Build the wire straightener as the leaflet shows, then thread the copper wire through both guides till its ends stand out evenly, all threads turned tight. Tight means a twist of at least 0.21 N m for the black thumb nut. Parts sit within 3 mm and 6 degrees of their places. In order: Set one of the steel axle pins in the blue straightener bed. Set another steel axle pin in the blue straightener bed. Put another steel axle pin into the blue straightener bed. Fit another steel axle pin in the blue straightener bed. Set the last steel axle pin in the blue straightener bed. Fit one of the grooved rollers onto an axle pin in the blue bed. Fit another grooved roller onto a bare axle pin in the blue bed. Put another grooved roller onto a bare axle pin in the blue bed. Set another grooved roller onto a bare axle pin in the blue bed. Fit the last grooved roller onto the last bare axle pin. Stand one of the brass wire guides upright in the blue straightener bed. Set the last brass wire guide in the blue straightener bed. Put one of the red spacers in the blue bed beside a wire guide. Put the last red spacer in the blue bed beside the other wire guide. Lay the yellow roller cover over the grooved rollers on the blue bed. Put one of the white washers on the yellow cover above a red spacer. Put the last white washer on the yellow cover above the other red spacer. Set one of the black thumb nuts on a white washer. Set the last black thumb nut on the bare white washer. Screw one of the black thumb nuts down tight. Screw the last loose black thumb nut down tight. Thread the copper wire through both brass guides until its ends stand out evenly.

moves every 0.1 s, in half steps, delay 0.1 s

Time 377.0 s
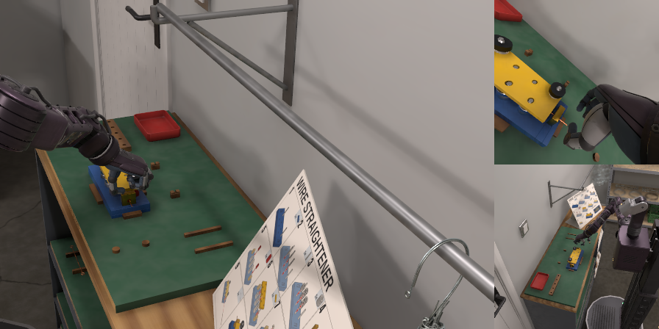C528 R450686566499600502591500542013t514521590i514558592m505536562r492534555l482533549e415615496

R514448456
R509468468l500500501
R505486485497500500500
R503494497
R502498501
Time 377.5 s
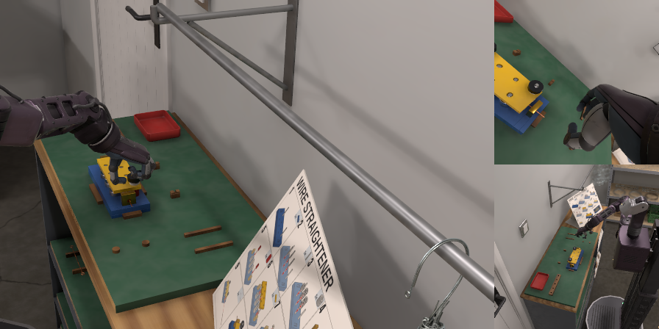C528 R452680560500600500591500542013t514521590i514558592m505536562r492534555l482533550e407613491

hold
hold
hold
R494504516503500500500t500505500i500495500
R489510531
R485534545503500503500i501495500
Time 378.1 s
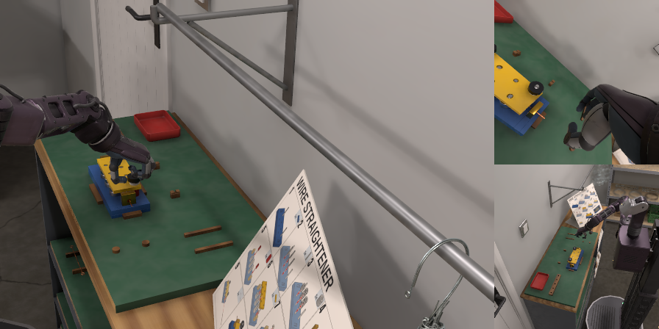C528 R451680563500600501591499542009t514524591i514555592m505536562r492534555l482533550e409614492

R485558548505500504500
R488574538t500501500
R493576520t500497500
R495560506t500500499i500496499r500500499l501500499e527514526
R497540500t500501500i500499500r499500500l501500500
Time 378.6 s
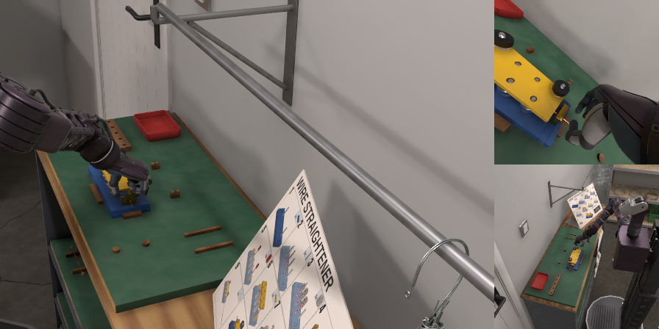C528 R449697570498600503591500542006t514525590i515552592m505536562r492534555l482533550e420618501

R500518500t500502499i500498499r500500499
R499510502t500501500i500501500r500500501
hold
hold
R500500500
hold
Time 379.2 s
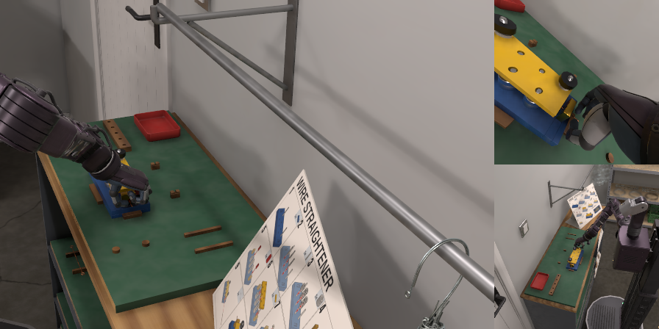C528 R449700570498600503591500542004t515527590i515551591m505536562r492534556l483533550e421619502

R499500502
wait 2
Rt500504500i500496500
R497500503
Rt500504500i500496500
Rt500503500i501495500
R499500502t500503500
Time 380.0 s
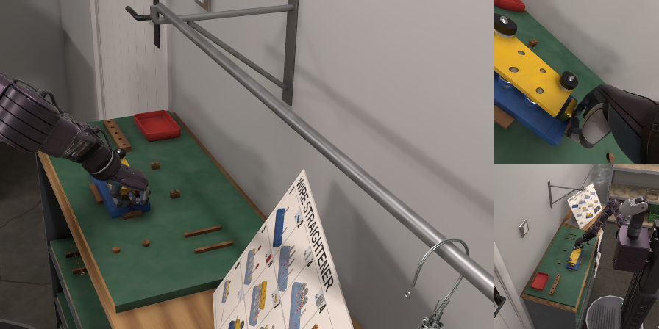C528 R449700570498600503591500542000t515531590i516546592m505536562r492534556l483533550e421619502

Ri501495500
Rt500503500
Rt500504500
Rt500501499i500499499r500500499
Rt500503498i500496497m500500499r500500498l500500499
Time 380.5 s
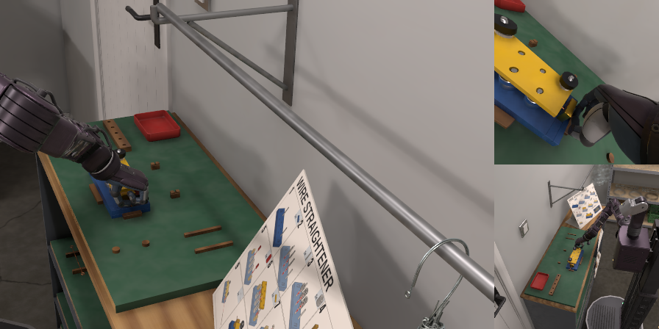C528 R449700570498600503591500542000t514534591i516544592m505536562r492534556l483533550e421619502

Rt501502498m500500497r500500497l500500498
Rt501504498
Ri501496498m500500497r500500498l500500498
R500500500m500500498r500500498l500500498
Rm500500498
R500498497
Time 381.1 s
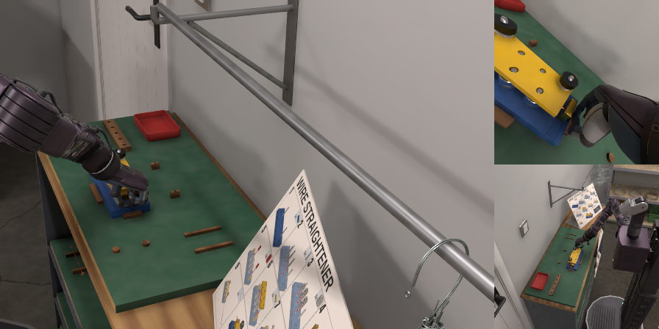C528 R449700570498600503591500542000t515533590i516543591m505537558r492534552l482533547e421619502

Rr500501499l500501499
hold
hold
Rt500503499i500497498
Rt500501500i500499500
Rt500499500i500501500
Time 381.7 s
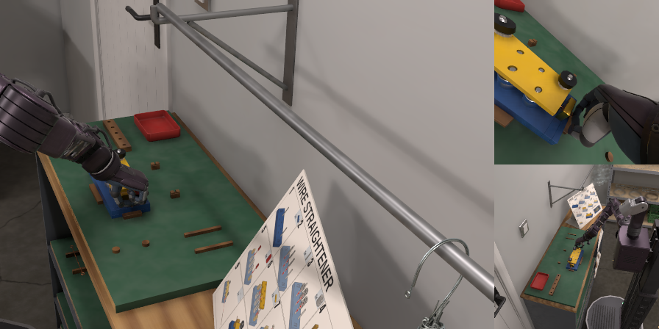C528 R449700570498600503591500542000t515533590i516543592m505536557r492535551l482534546e421619502

Rt500496500i500503500
R499498502t500494500i500506500
R499494502t500488501i499514500m500500502r500500502l500500501
R499486502t500491500m500500504
R500476500i499508500m500500504
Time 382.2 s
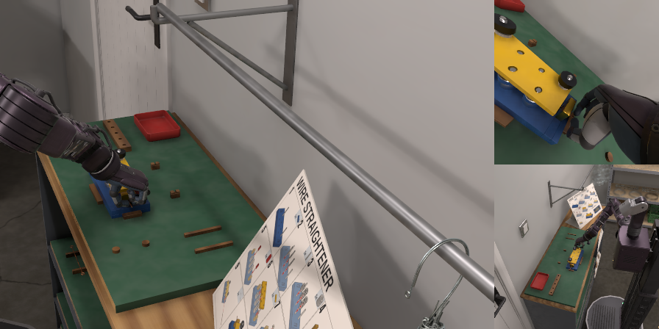C528 R449699569498600503591500542006t514525591i516552592m505536558r492535552l482534546e420618501

R501454496i499503500m500500503r500500502l500500501
R505436485l500500501
R509428468497500497500m500500501l500500501
R514432454r500499502l501499503
R514448456496500499500
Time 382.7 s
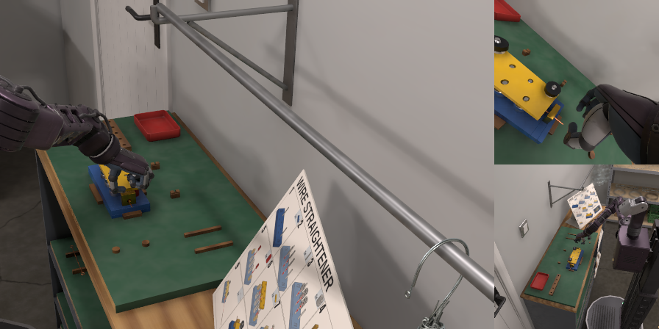C528 R451686565499600502591500542013t514522590i515558592m505536562r492534554l482534548e411614493

R511468469l500500501
R506484484498500499500l500500501
R502494494498500499500
hold
hold
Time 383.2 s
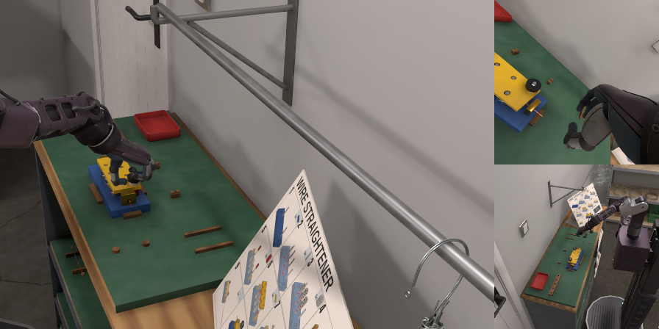C528 R453680559500600501591500542013t514522590i515558592m505536562r492533556l482533550e406614490

hold
hold
hold
hold
hold
